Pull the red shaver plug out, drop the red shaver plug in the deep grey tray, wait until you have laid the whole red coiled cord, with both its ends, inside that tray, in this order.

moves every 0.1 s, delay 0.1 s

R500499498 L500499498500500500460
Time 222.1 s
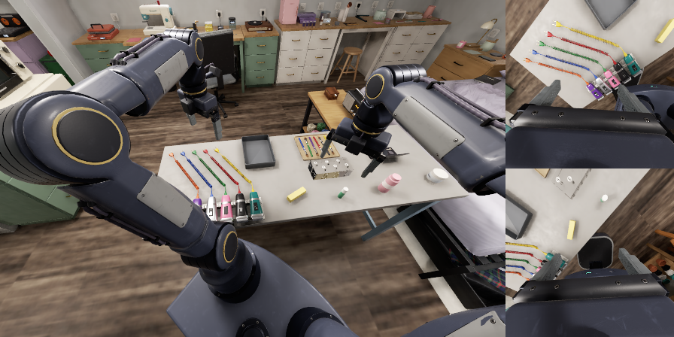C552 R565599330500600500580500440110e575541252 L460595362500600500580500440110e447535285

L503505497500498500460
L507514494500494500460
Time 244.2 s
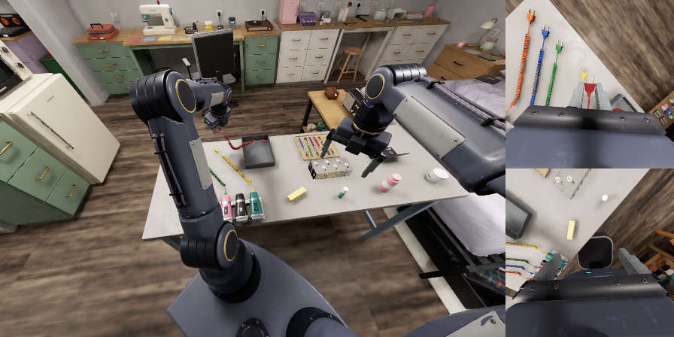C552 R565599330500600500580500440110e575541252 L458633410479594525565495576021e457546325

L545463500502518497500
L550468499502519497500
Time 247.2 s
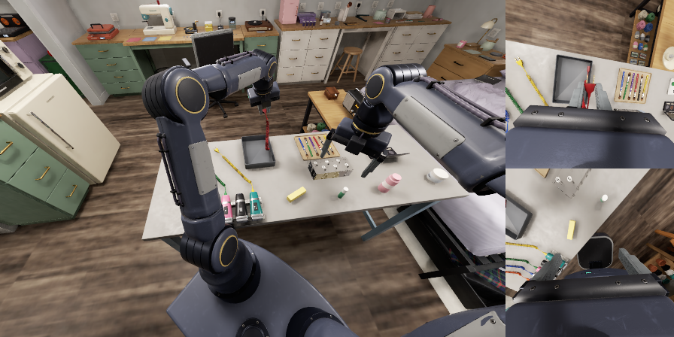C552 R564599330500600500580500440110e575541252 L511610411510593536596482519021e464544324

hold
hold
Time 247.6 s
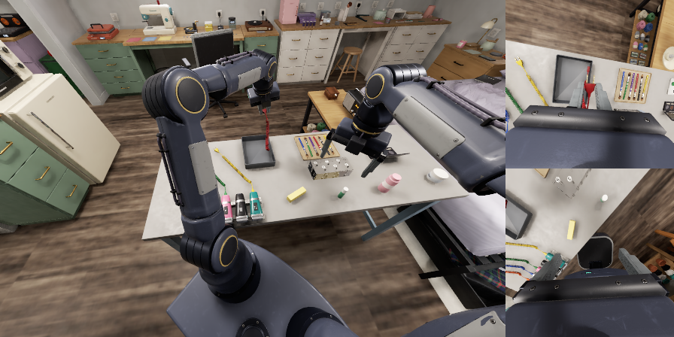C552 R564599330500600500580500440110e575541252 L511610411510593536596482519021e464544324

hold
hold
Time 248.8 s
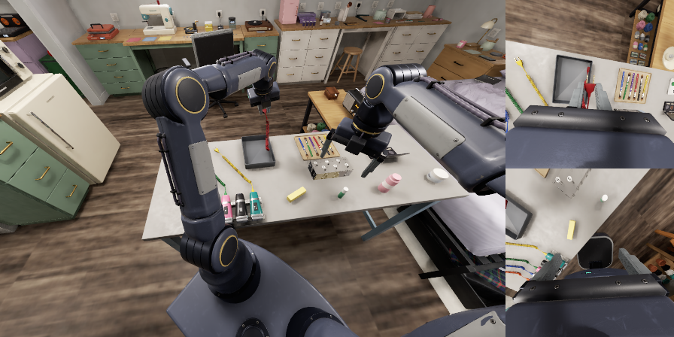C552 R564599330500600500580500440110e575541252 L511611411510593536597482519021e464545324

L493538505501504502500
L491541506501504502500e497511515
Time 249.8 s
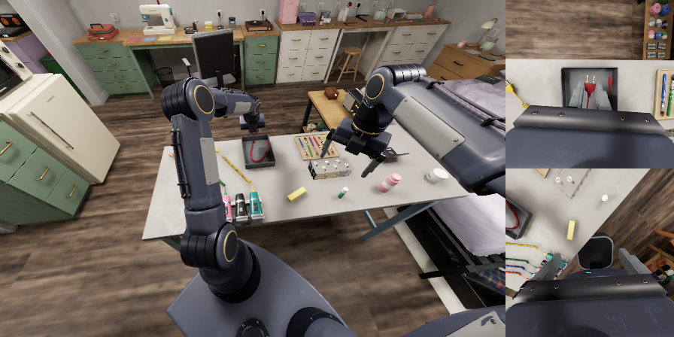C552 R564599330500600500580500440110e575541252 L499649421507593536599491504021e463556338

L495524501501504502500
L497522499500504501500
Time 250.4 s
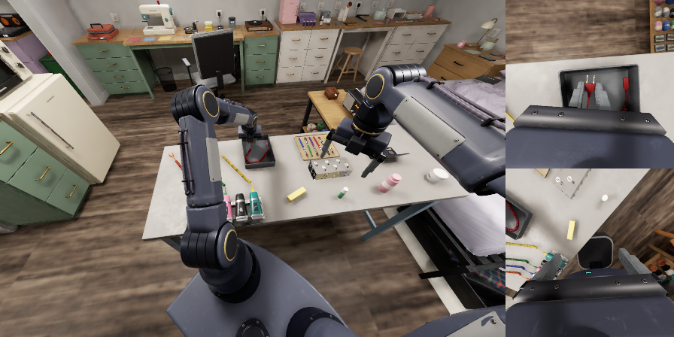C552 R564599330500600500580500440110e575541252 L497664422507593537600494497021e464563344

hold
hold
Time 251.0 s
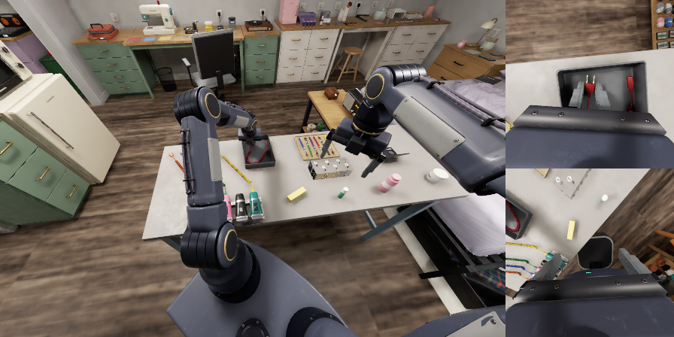C552 R564599330500600500580500440110e575541252 L497667422507593536600495495021e464564345

hold
hold
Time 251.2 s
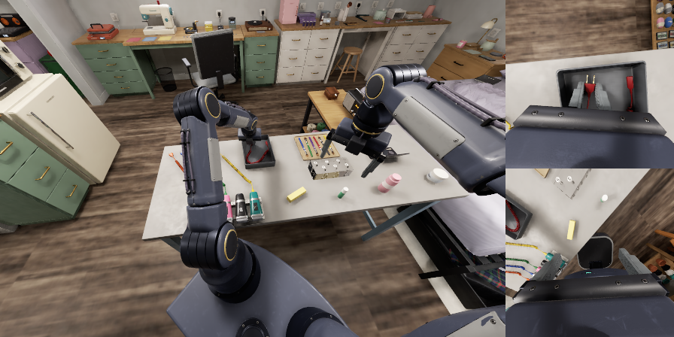C552 R564599330500600500580500440110e575541252 L497667422507593536600495495021e464564345

L500499499
hold
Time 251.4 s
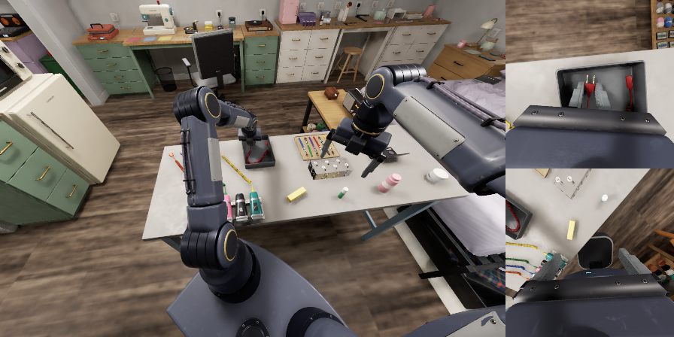C552 R564599330500600500580500440110e575541252 L497667421507593536600495495021e464564345

hold
hold
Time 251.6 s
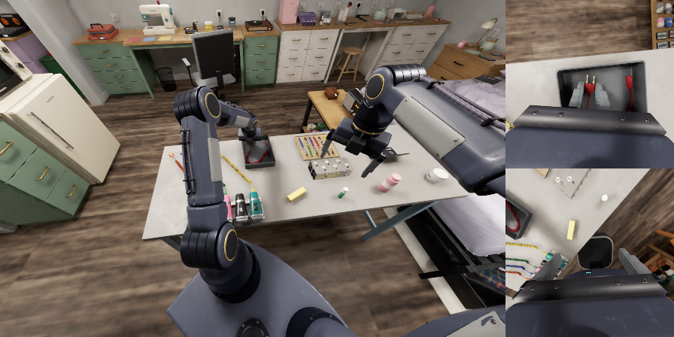C552 R564599330500600500580500440110e575541252 L497667422507593536600495495021e464564345

hold
hold
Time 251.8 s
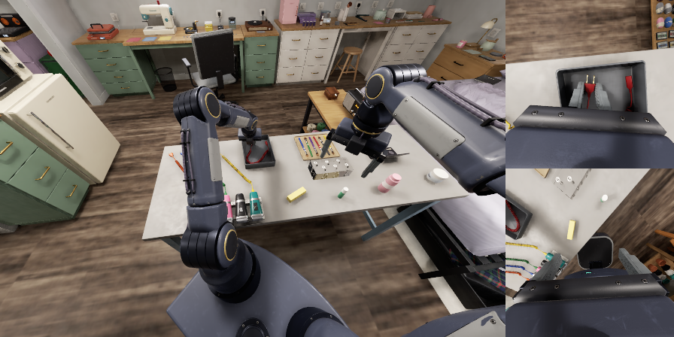C552 R564599330500600500580500440110e575541252 L497667422507593536600495495021e464564345

hold
L500499499500500500515
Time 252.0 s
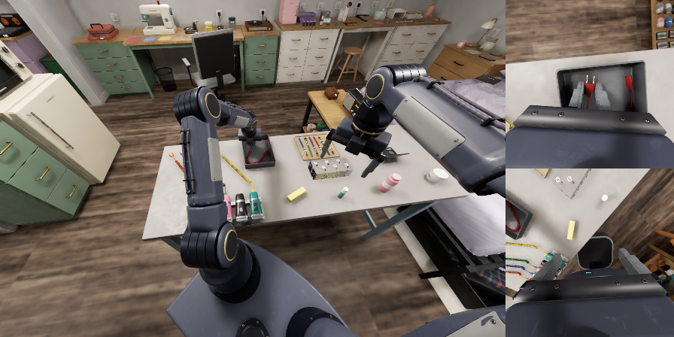C552 R564599330500600500580500440110e575541252 L497667422507593536600495495021e464564345

hold
hold
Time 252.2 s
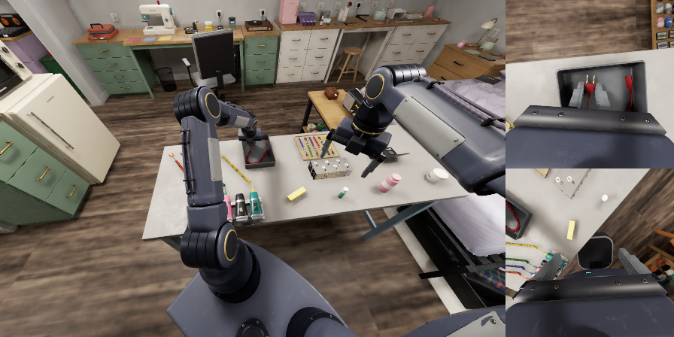C552 R564599330500600500580500440110e575541252 L497667422507593536600495495021e464564345

hold
hold
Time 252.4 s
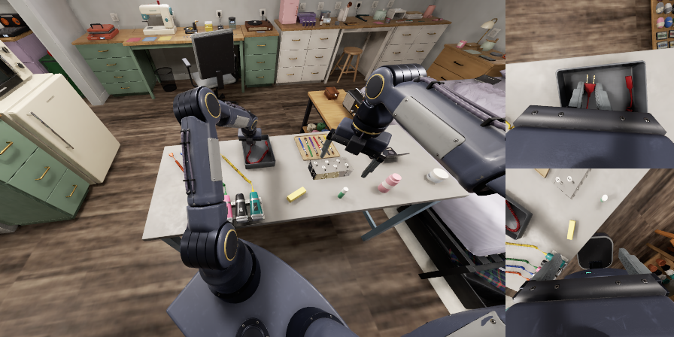C552 R564599330500600500580500440110e575541252 L497667422507593536600495495028e464564345

hold
hold
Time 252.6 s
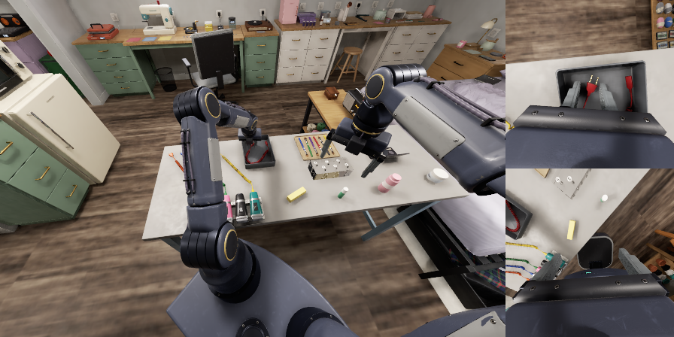C552 R564599330500600500580500440110e575541252 L497667422507593536600495495036e464564345

L500492496
L499484493
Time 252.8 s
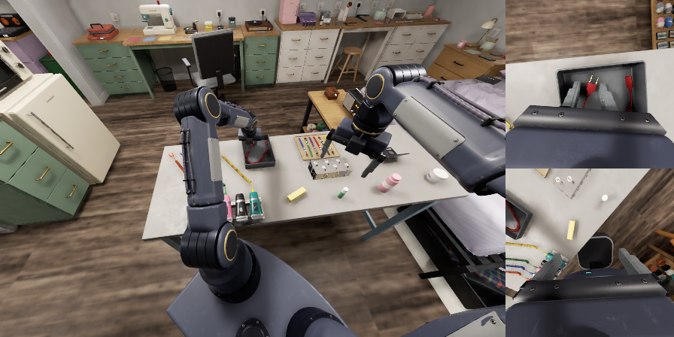C552 R564599330500600500580500440110e575541252 L497667422507593536600495495036e464564345

L499474490
L498468487
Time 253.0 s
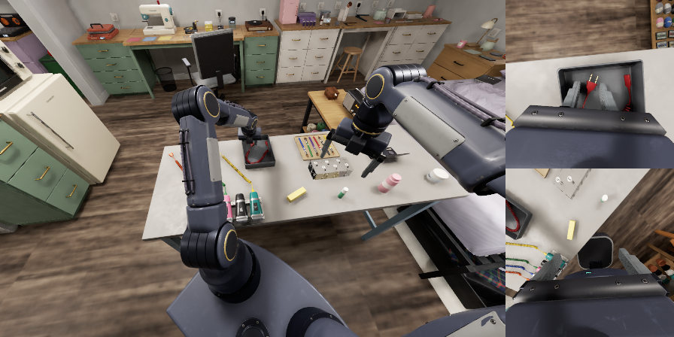C552 R564599330500600500580500440110e575541252 L497664420507593536600495495036e464562343

L498463486
L498458485
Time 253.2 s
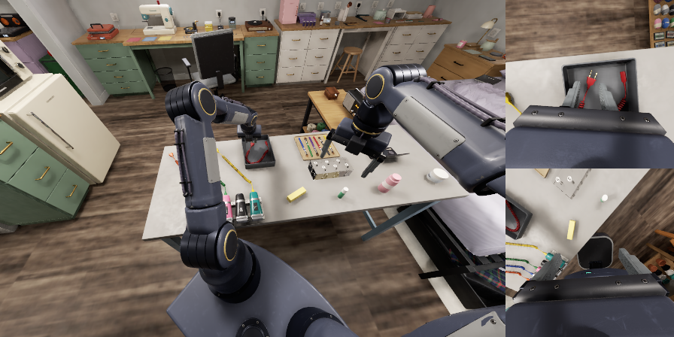C552 R564599330500600500580500440110e575541252 L496658418507593536600495495036e462558340

L498456485
L498457486
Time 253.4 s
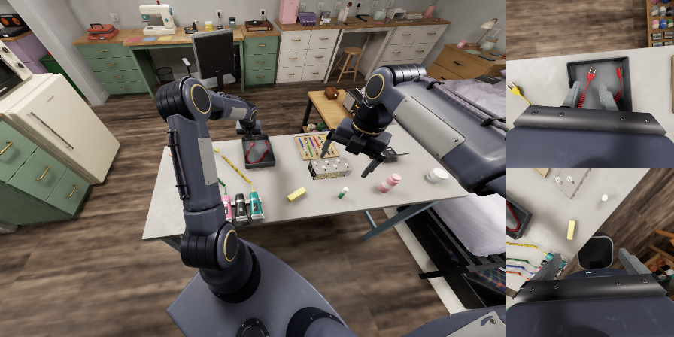C552 R564599330500600500580500440110e575541252 L496650415507593536600495495036e461553335

L498464489
L498474492
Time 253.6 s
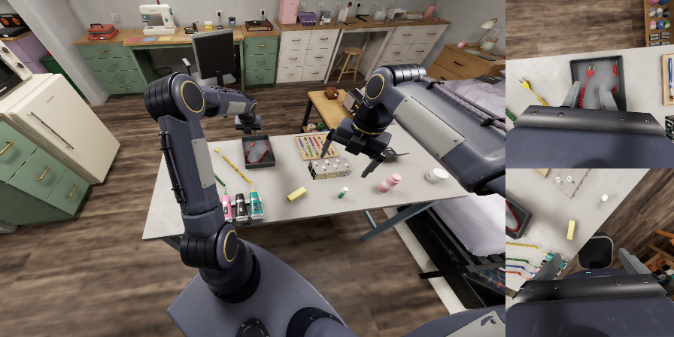C552 R564599330500600500580500440110e575541252 L495641413507593536600495495036e459549330

L499486495
L500493497
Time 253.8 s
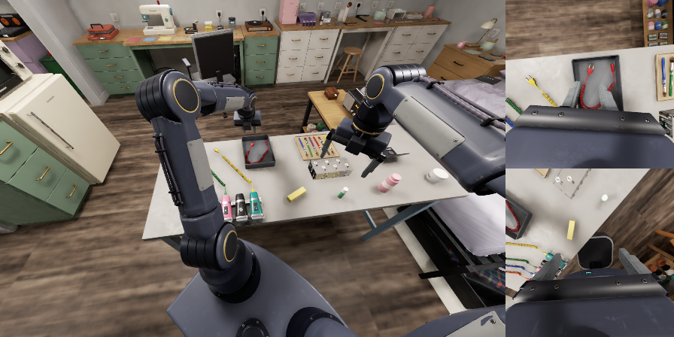C552 R564599330500600500580500440110e575541252 L495635411507593536600495495036e458547327

hold
hold
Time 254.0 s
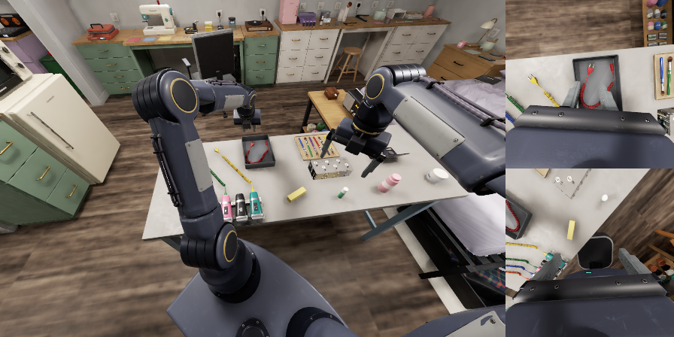C552 R564599330500600500580500440110e575541252 L495634411507593536600495495036e458547326

hold
hold
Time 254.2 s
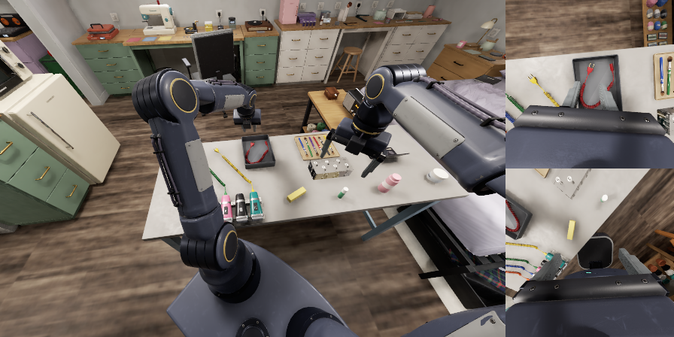C552 R564599330500600500580500440110e575541252 L495634411507593536600495495036e458546326

hold
hold
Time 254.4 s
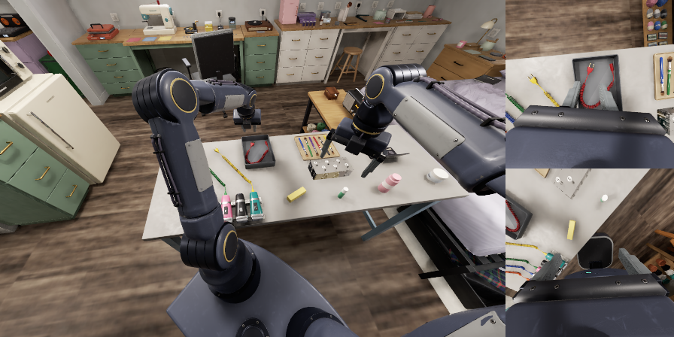C552 R564599330500600500580500440110e575541252 L495634411507593536600495495036e458547326

hold
hold
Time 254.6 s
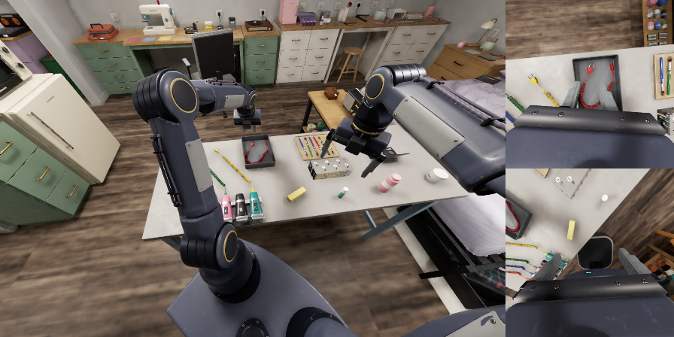C552 R564599330500600500580500440110e575541252 L495634411507593536600495495036e458547326

hold
hold
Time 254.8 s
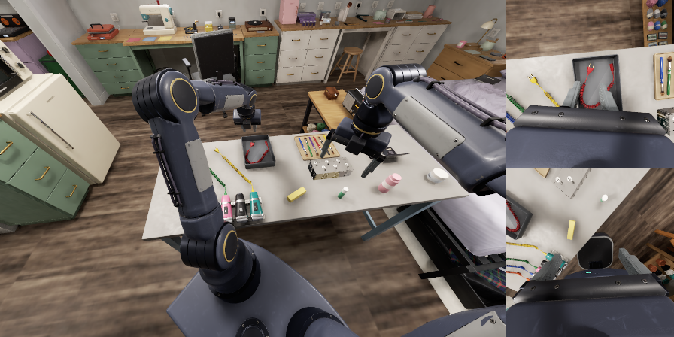C552 R564599330500600500580500440110e575541252 L495634411507593536600495495036e458547326

hold
hold
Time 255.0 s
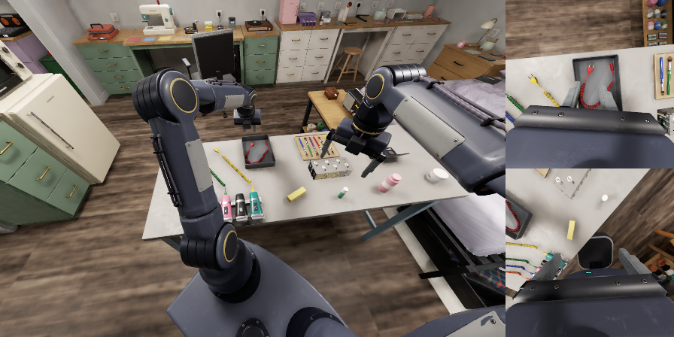C552 R564599330500600500580500440110e575541252 L495634411507593536600495495036e458547326

hold
hold
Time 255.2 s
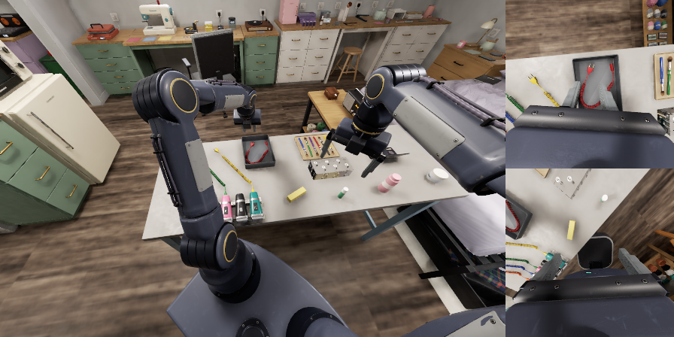C552 R564599330500600500580500440110e575541252 L495634411507593536600495495036e458547326

hold
hold
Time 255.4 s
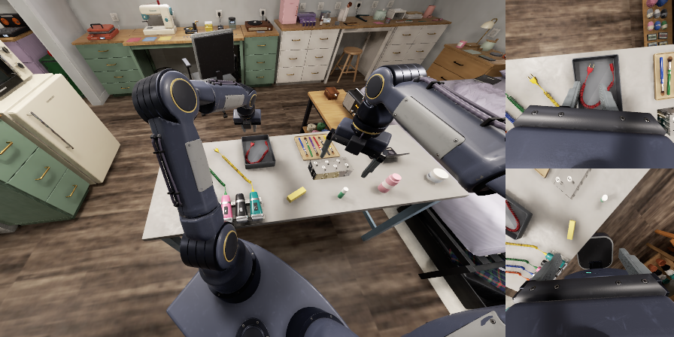C552 R564599330500600500580500440110e575541252 L495634411507593536600495495036e458547326

done
